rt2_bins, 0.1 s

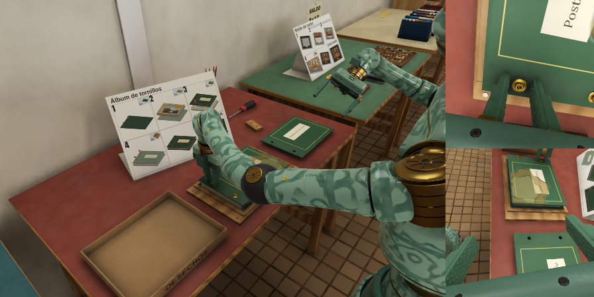R 455 -233 1028, 20 81 -55, 93 2 37, 110. L 632 197 875, 0 0 -100, -100 4 0, 26. Base. Camera 61 764 1554, 55 -61 -57, -75 -66 -3

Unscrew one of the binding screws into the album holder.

0 128 128 128 128 128 128 0 128 128 128 128 128 90 194 128 128 128
